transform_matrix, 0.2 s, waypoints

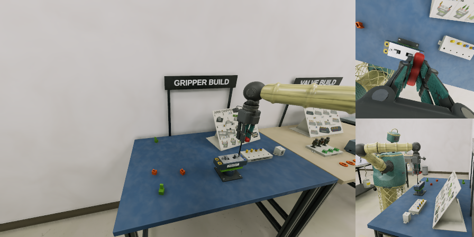R 657 -356 235, -1 1 -100, 17 -98 -1, 19. Base. Camera 143 -4 559, 92 -3 -39, -3 -100 0
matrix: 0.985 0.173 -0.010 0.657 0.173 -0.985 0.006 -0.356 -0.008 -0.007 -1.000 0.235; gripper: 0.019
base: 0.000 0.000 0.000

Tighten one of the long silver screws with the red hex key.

matrix: 0.985 0.172 -0.009 0.656 0.172 -0.985 0.006 -0.356 -0.008 -0.007 -1.000 0.232; gripper: 0.000
